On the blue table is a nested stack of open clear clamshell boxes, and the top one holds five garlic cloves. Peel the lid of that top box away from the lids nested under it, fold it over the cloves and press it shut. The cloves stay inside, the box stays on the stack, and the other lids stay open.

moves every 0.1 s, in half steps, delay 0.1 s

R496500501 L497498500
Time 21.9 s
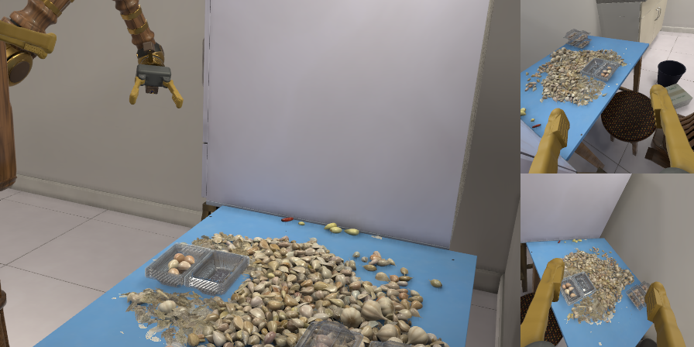C518 R416532495589533532540479411100e302505436 L439578616522542412405490472100e394494633

R497504503 L497502503
R497516503e525514504 L497516503e517528492
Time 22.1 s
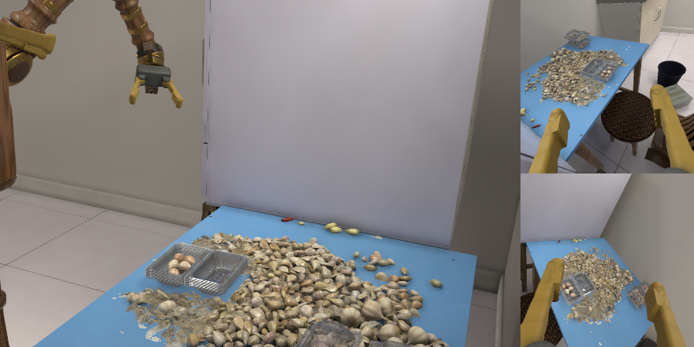C518 R416532495589533532540479411100e302505436 L439578616522542412405490472100e394494633

R497532503e525532504 L497534503e516546493
R496550501e525550501 L496552501e517564495
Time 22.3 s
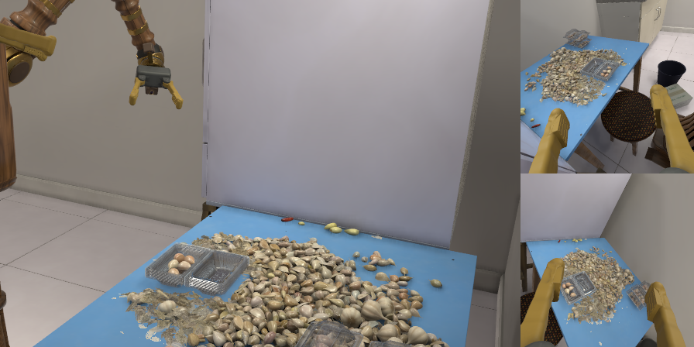C518 R416534495589533532540479411100e302506436 L439579616522542412405490472100e394494633

R496562501e530560497 L496562501e521570496
R496562501e530558497 L497560500e521568496
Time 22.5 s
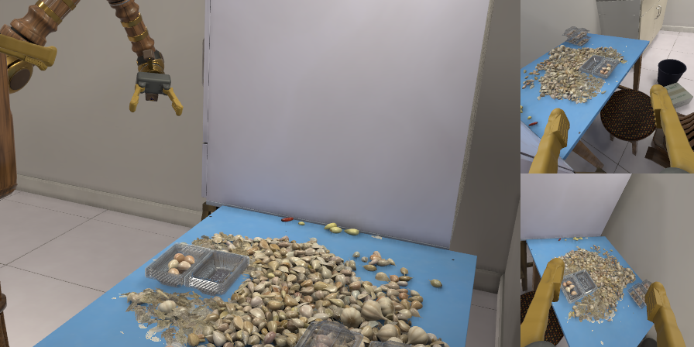C518 R416538495589533532540479411100e302510436 L439584616522542412405490472100e394498633

R497556503e527554499 L499556501e520566495
R497552503e524552502 L499552501e516564493
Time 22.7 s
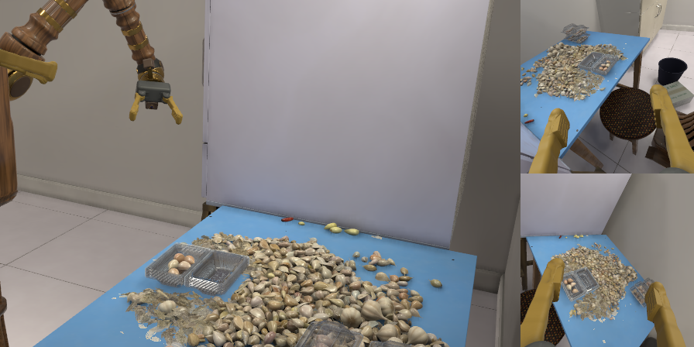C518 R416544495589533532540479411100e303515435 L439589616522542412405490472100e395503634

R497550503e523550504 L497550503e514564492
R497552500e523552504 L496552501e514564492
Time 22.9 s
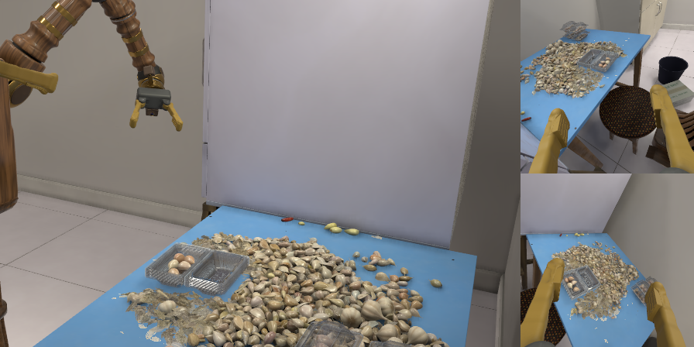C518 R416548496589533532540479411100e303520435 L439594616522542412405490472100e395508634

R497548500e523550504 L496548501e514562489
R496540501e518544508 L496540501e510558488
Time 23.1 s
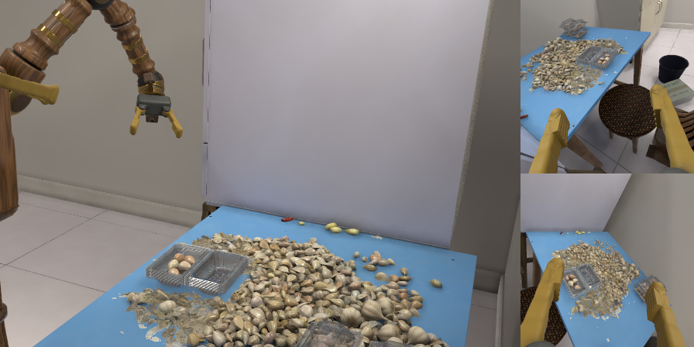C518 R416553495589533532540479411100e303524435 L439598616522542412405490472100e395512634

R497524503e518528510 L497524503e510544488
hold
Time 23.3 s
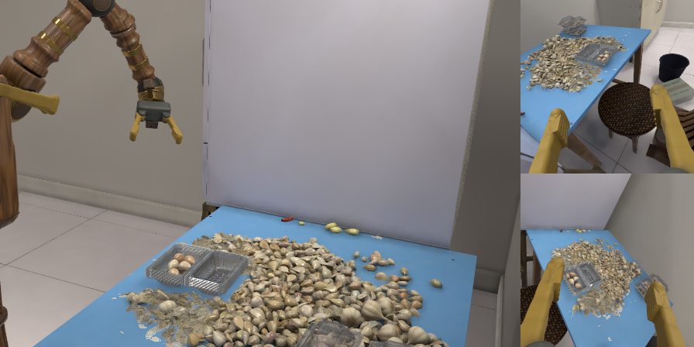C518 R416556495589533532540479411100e303529435 L439602616522542412405490472100e395517633

hold
hold
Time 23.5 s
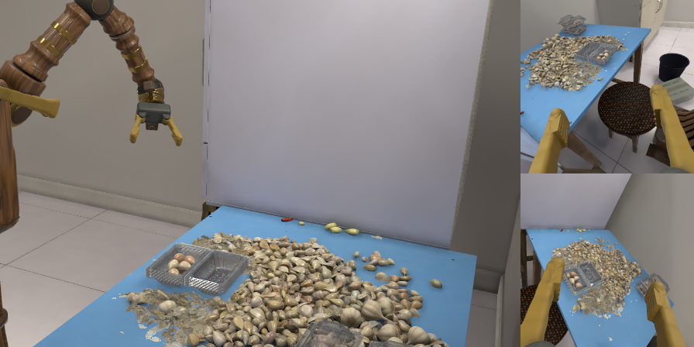C518 R416557495589533532540479411100e302530436 L439603616522542412405490472100e394519633

hold
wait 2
L508502482498488507500
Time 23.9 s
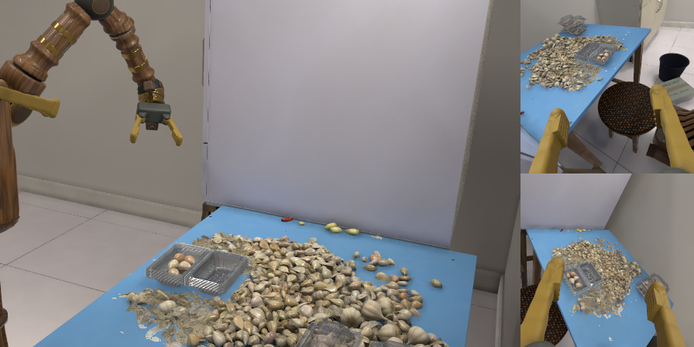C518 R416557495589533532540479411100e302530436 L439603616522542412405490472100e394519633

L518504461497476517500
L530506433493460528500
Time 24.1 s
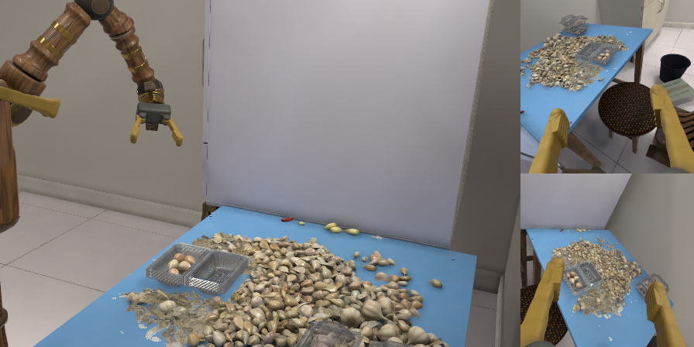C518 R416557496589533532540479411100e302530436 L440603615524542412406488469100e394519632

L539508416492452535500
L543510408490444539500e513492411
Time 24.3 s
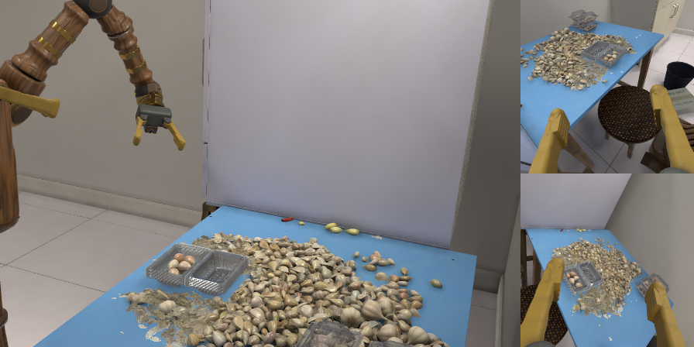C518 R416557495589533532540479411100e302530436 L443603609530542414411479459100e394517629

L545512405490442539500e510494403
L544512407490442539500e505494397
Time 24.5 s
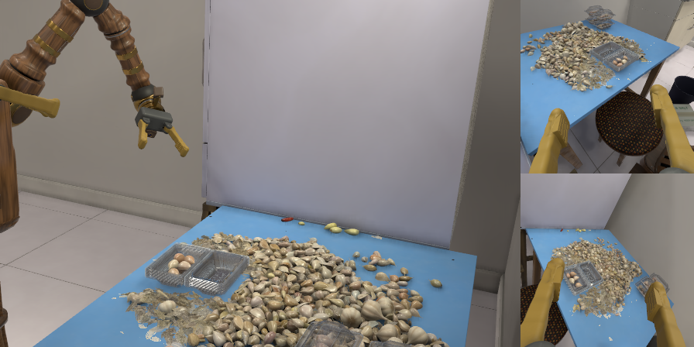C518 R416557495589533532540479411100e302530436 L447604601539544419422468446100e394516623

L545512405490442539500e499498397
L544512407489442541500e495500392
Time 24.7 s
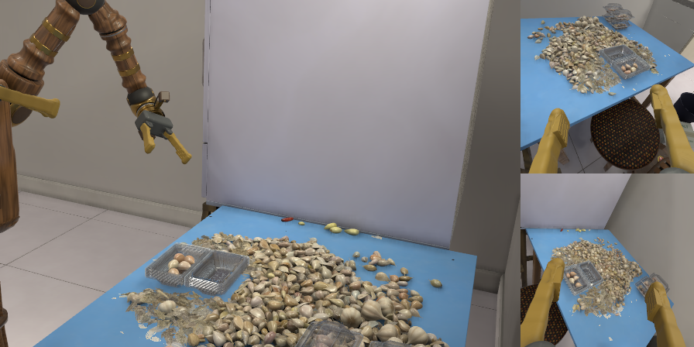C518 R416557495589533532540479411100e302530436 L451606593547546425436458435100e393514615

L544512407490440542500
L544512407490440542500
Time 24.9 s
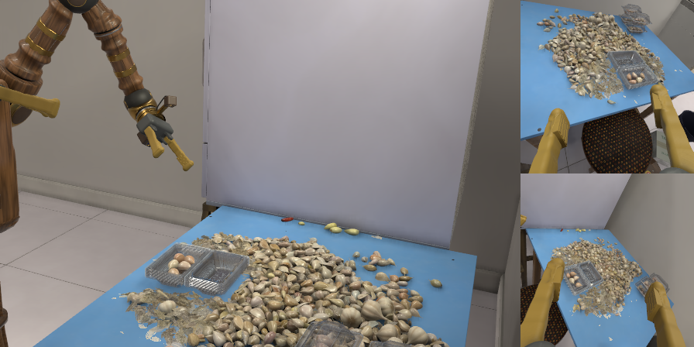C518 R416557495589533532540479411100e302530436 L455607585553550432454450427100e391513607

L543512405490440539500
L544512404490442539500
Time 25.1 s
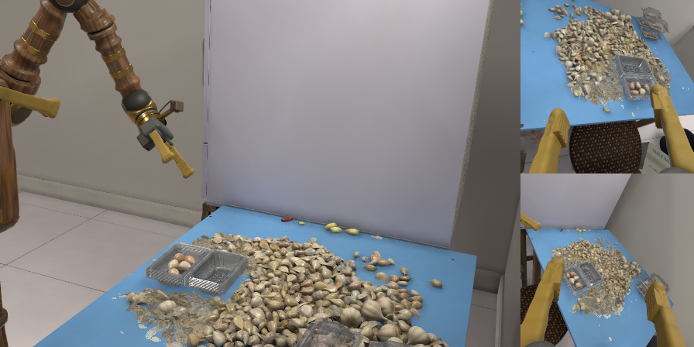C518 R416557495589533532540479411100e302530436 L459608577557555440474443422100e389512598

L541512404490442539500
L544510404490442539500
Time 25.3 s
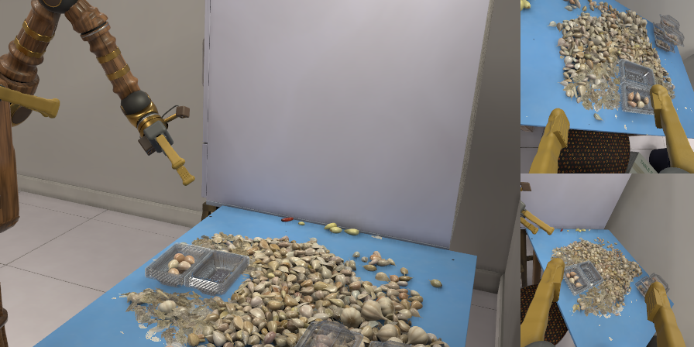C518 R416557495589533532540479411100e302530436 L463610569560561448494439421100e386512591

L541512404490442539500
L540512402490442539500
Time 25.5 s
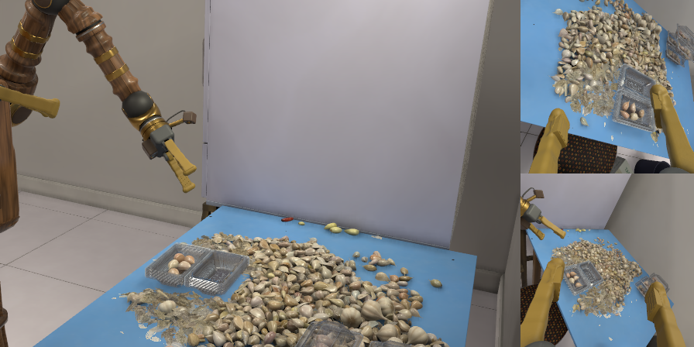C518 R416557495589533532540479411100e302530436 L467611561561567457514437424100e384513586

L538512404490442539500
L540510405490442539500
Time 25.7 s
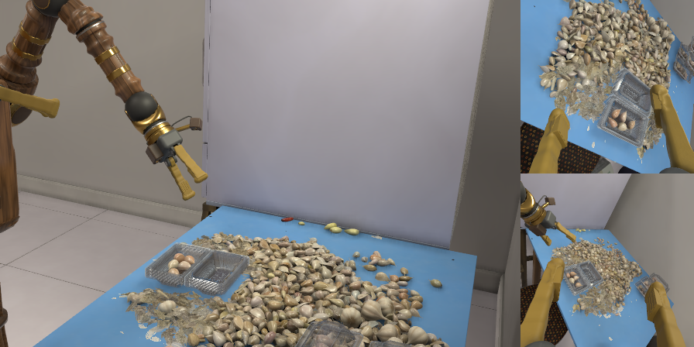C518 R416557495589533532540479411100e302530436 L471612553559573465534438429100e385514585

L541508409490440539500
L540508411489440541500
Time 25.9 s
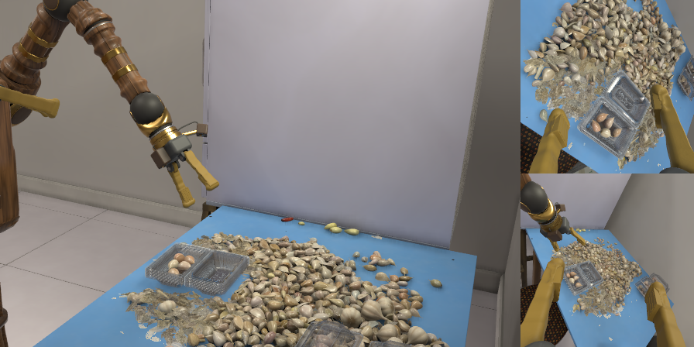C518 R416557495589533532540479411100e302530436 L475613544556578473552441439100e390516588

L535510412489442541500
L526510423490452534500
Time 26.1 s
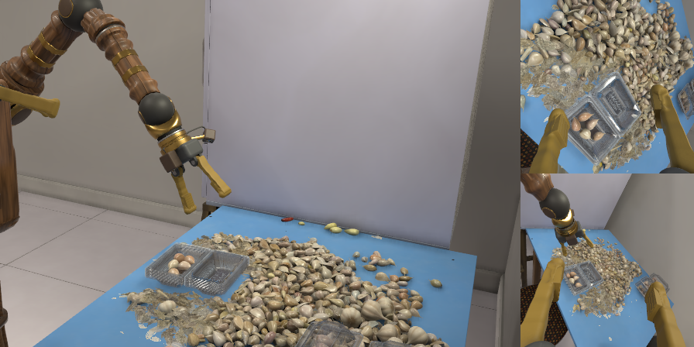C518 R416557495589533532540479411100e302530436 L479614537550584480569447451100e398521590

L517510440492464527500e564602457
L508506465495480515500e546578470
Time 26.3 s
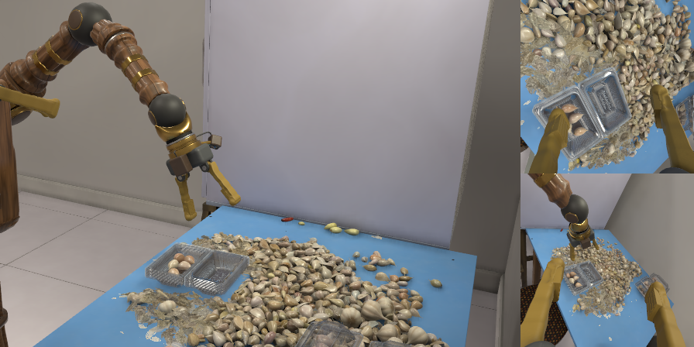C518 R416557495589533532540479411100e302530436 L482615530544588484581453464100e404528587

Le533558483
hold
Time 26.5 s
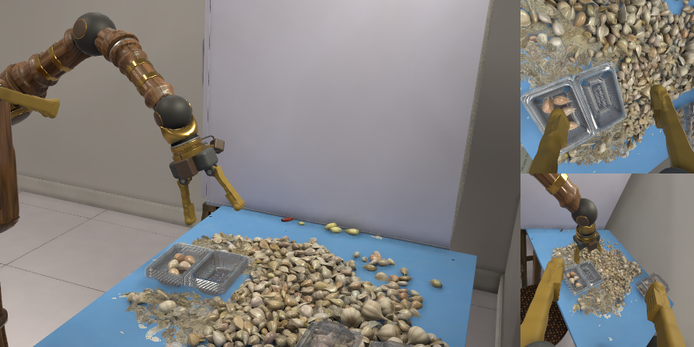C518 R416557495589533532540479411100e302530436 L483616527540590486585457469100e407533585

hold
hold
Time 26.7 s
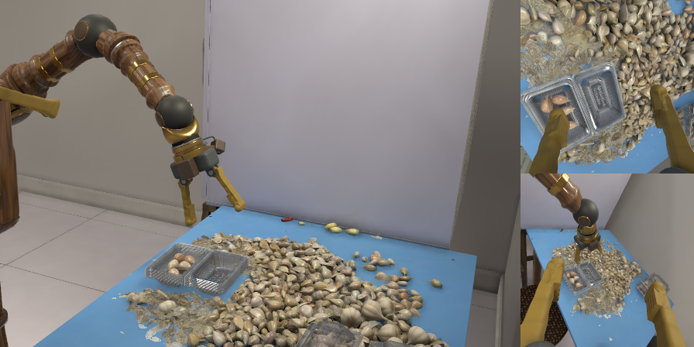C518 R416557495589533532540479411100e302530436 L483616527540590485585457470100e407534585

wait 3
L493496501
hold
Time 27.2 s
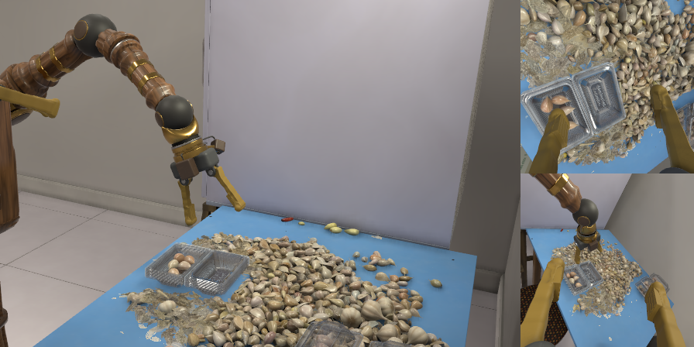C518 R416557495589533532540479411100e302530436 L483616527540590485585457470100e407534585

hold
hold
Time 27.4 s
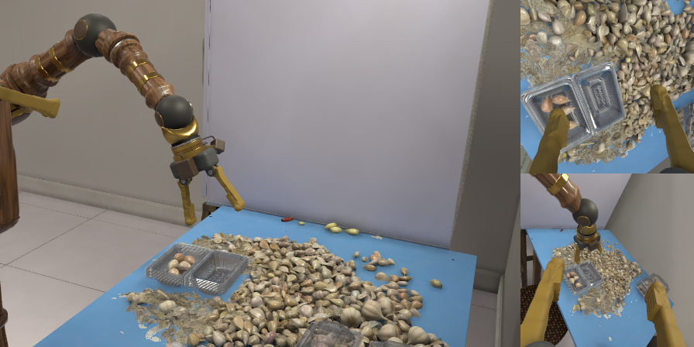C518 R416557495589533532540479411100e302530436 L483616527540590485585457470100e407534585

hold
L516494491497498491500
L538492476495498483500
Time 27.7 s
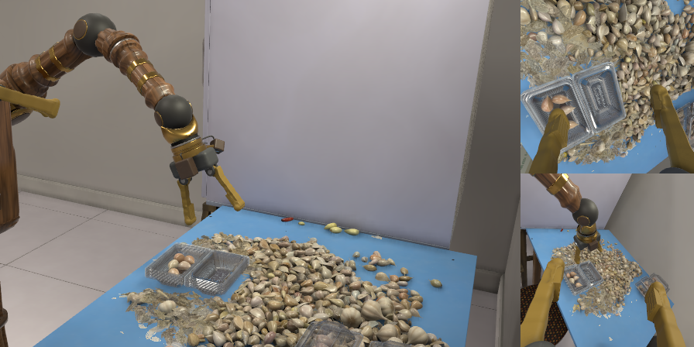C518 R416557495589533532540479411100e302530436 L483615527541590485585457470100e407534585

L564490460491500473500
L577492450488500467500
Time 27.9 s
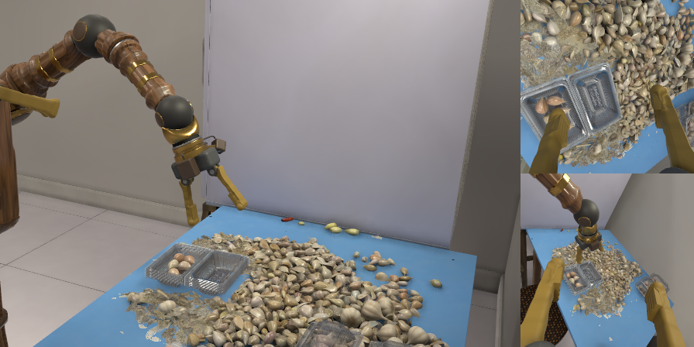C518 R416557496589533532540479411100e302530436 L485615525544589485584453471100e407535583

L582494445486500461500
L581500443484500460500
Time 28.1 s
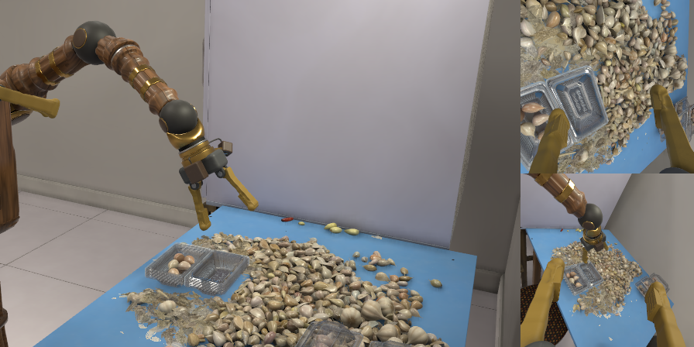C518 R416557495589533532540479411100e302530436 L492614521551584482579446472100e408539580

L571514444487500460500
L558528448488500464500
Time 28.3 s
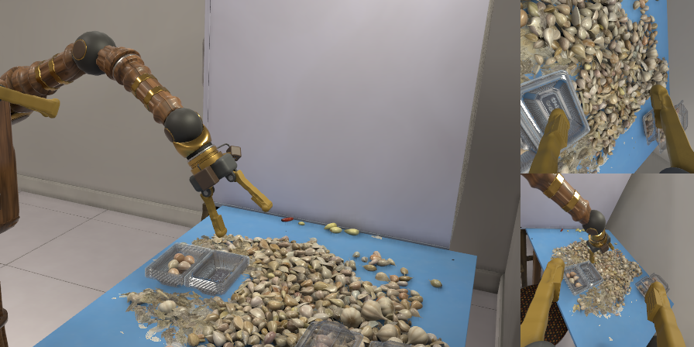C518 R416557495589533532540479411100e302530436 L500614516560577479573436475100e409544575

L537546460492502474500
L516556474
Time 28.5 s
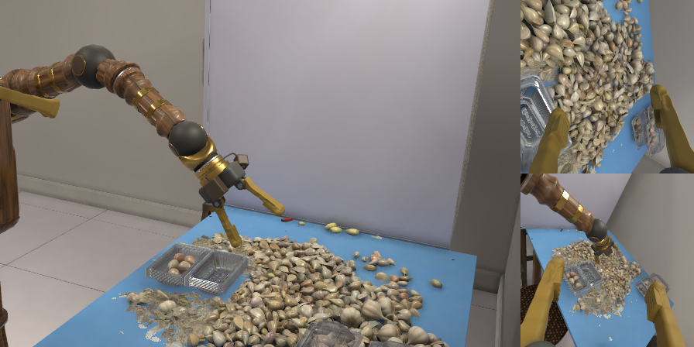C518 R416557495589533532540479411100e302530436 L506616512568570477566428477100e409551570

L502558490
L493550498
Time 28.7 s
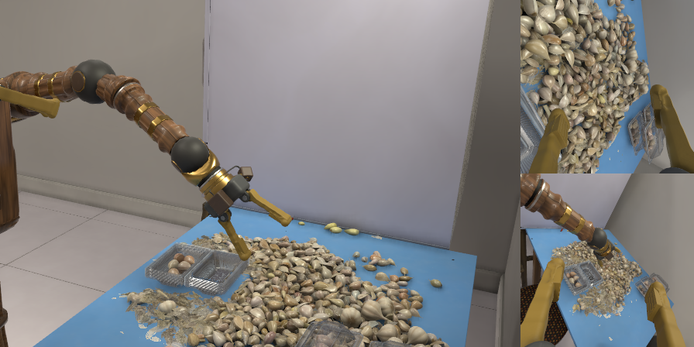C518 R416557495589533532540479411100e302530436 L509621509571566475562425478100e410558567

L489534502499500499500
L484522504
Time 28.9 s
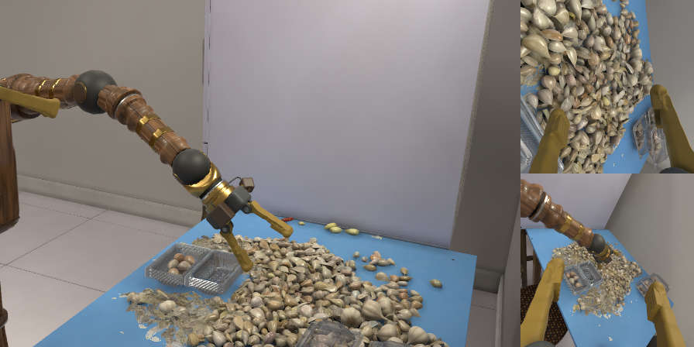C518 R416557495589533532540479411100e302530436 L510626508571566475562424478100e411562566

L480510505500500503500
L474506508503500506500
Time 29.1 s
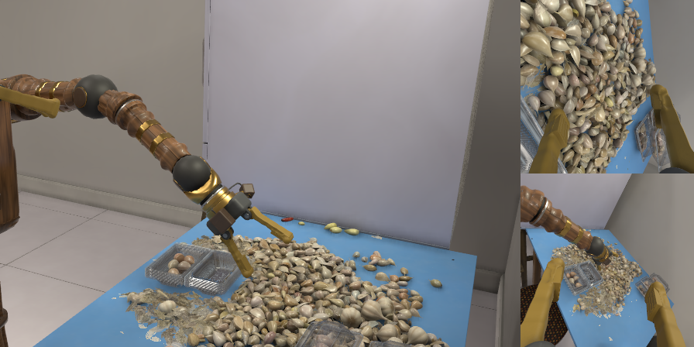C518 R416557495589533532540479411100e302530436 L510628508572565475562424478100e411564566

L467506512505500514500
L459508514508500520500
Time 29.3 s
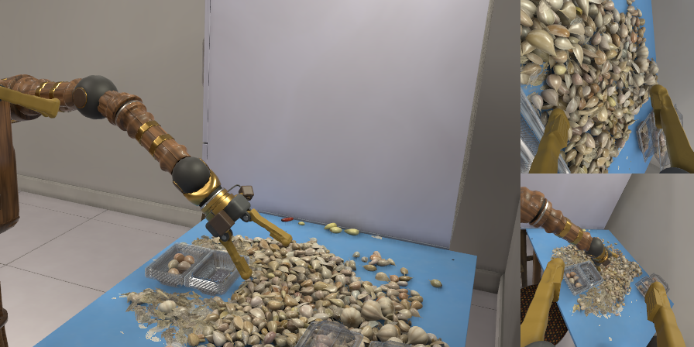C518 R416557495589533532540479411100e302530436 L509629508571567476563425478100e411564566

L456510517509500524500
L456510517508500523500
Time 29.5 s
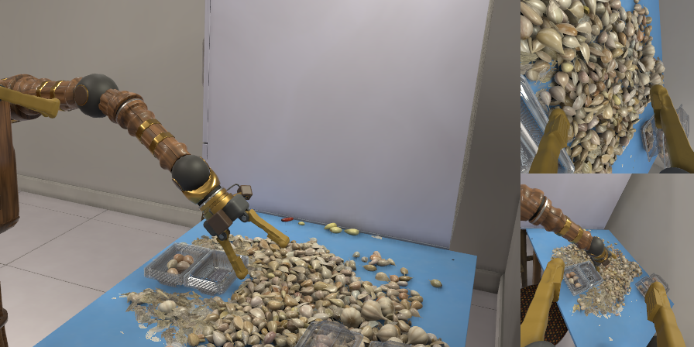C518 R416557495589533532540479411100e302530436 L507630509567571477567429477100e412563567

L457508516506502521500
L459508514506502521500
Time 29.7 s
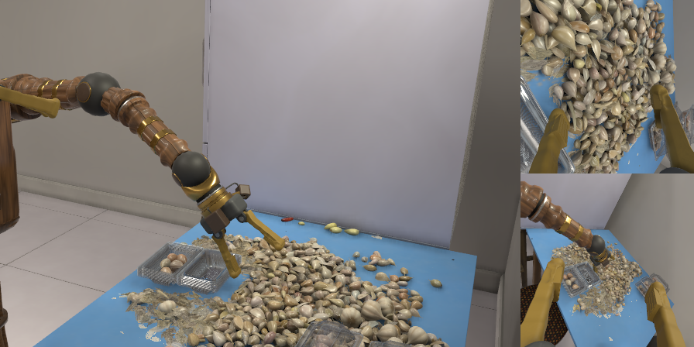C518 R416557495589533532540479411100e302530436 L505631510562576479572435475100e412563569

L459508514508502520500
L460508516506500519500
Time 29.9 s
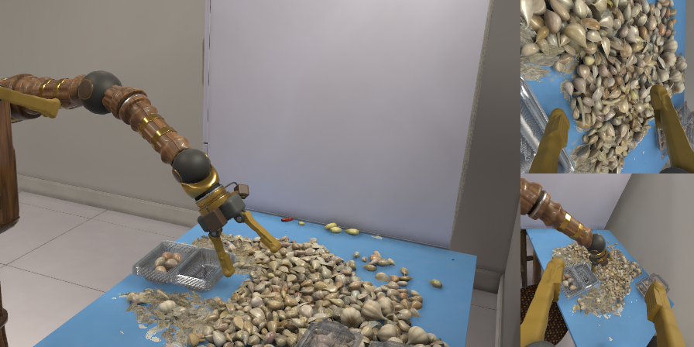C518 R416557495589533532540479411100e302530436 L502632511557580480575440474100e413562570

L467502515505500511500
L474494511503500506500
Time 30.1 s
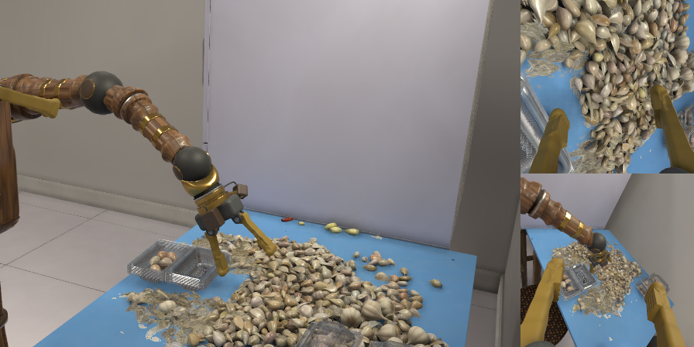C518 R416557495589533532540479411100e302530436 L499633512552584482579445472100e413562570

L480486508
L481482506
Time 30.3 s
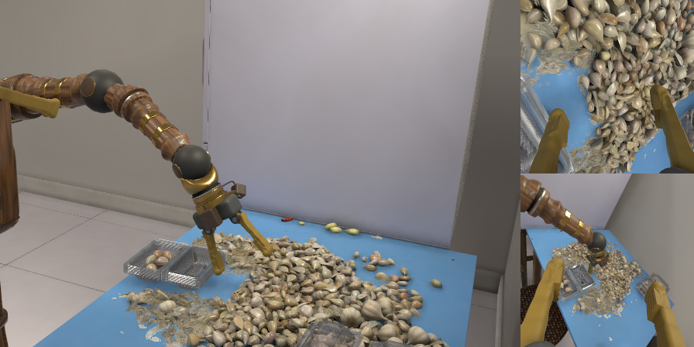C518 R416557495589533532540479411100e302530436 L498633512550585483580447472100e413561571

L483478508
L481474506
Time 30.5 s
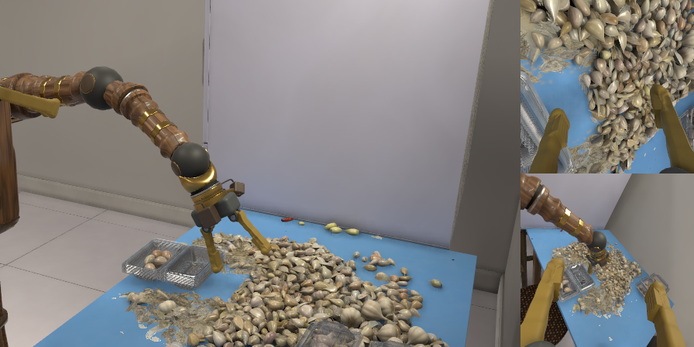C518 R416557495589533532540479411100e302530436 L497632513549585483580448472100e413560571

L480470508
L480468508
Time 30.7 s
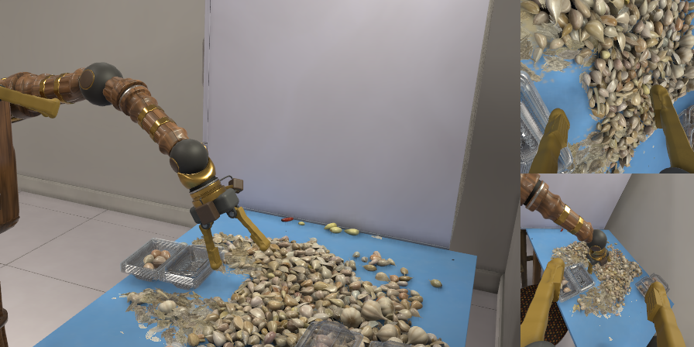C518 R416557495589533532540479411100e302530436 L496631513549585483580448472100e413557572

L478464509
L477464508
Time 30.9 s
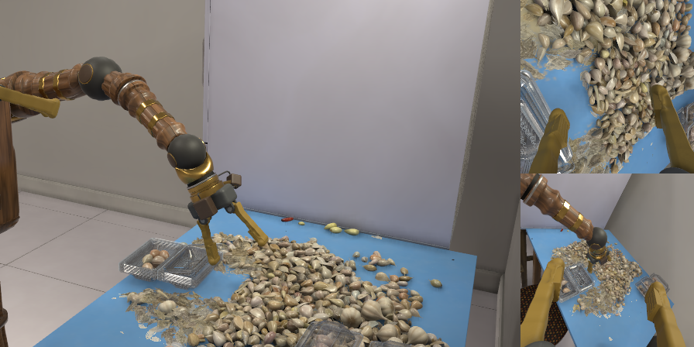C518 R416557495589533532540479411100e302530436 L495628513550585483580448472100e412554573

L473462509
L471462510e496494496
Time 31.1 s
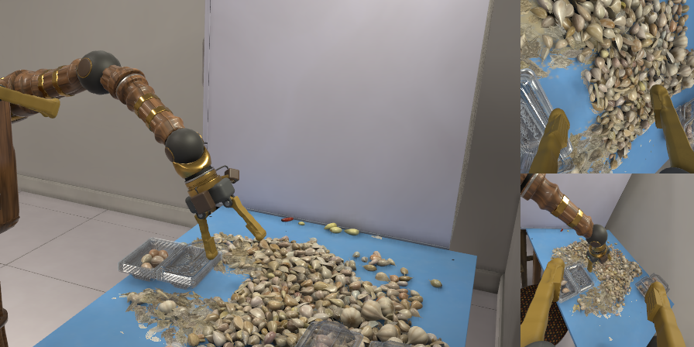C518 R416557495589533532540479411100e302530436 L494625514550585483580448472100e411551573

L467460512
L464462512
